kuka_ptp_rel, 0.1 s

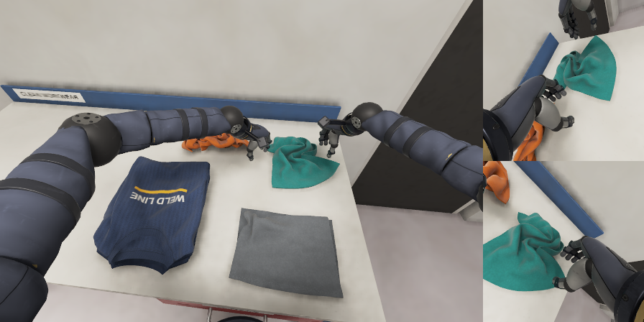R joints 74 34 -87 62 68 -48 25, 704 -235 918, -8 0 -100, 98 17 -8, 48, tips 15 15 125, 21 78 126, 4 78 126, -13 79 122, -28 81 109. L joints 80 16 -102 66 76 -35 17, 660 3 915, 2 -1 -100, -76 65 -2, 49, tips 15 -15 124, 21 -78 125, 4 -79 125, -12 -79 122, -28 -81 109. Torso joints 765. Base. Head 6 49. Camera 127 7 1474, 66 7 -75, 10 -100 0

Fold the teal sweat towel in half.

R: PTP_REL {A1 -0.27, A2 0.37, A3 1.03, A4 -0.65, A5 2.94, A6 0.45, A7 -5.94}
R: GRIP(46.8)
R: SET_thumb({thumb_x -0.1, thumb_y 1.0, thumb_z 0.0})
L: PTP_REL {A1 0.40, A2 -0.68, A3 -0.28, A4 0.85, A5 -3.14, A6 -1.06, A7 5.34}
L: GRIP(47.7)
L: SET_ring({ring_x 0.0, ring_y 0.9, ring_z 0.0})
